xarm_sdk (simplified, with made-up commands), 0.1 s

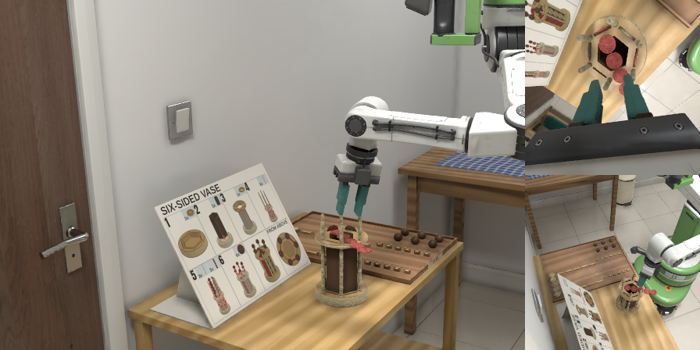R 608 335 236, 21 0 -98, -77 -62 -16, 32. Base. Camera 29 1780 774, 47 -84 -28, -88 -48 -3
arm.set_servo_cartesian([607.6, 334.9, 235.5, -170.5, -7.2, -52.4])
arm.set_gripper_position(292)
base.move(0.0, 0.0, 0.0)

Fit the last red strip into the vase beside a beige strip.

arm.set_servo_cartesian([596.7, 342.4, 233.8, -164.6, -10.0, -60.8])
arm.set_gripper_position(264)
base.move(0.0, 0.2, 0.0)
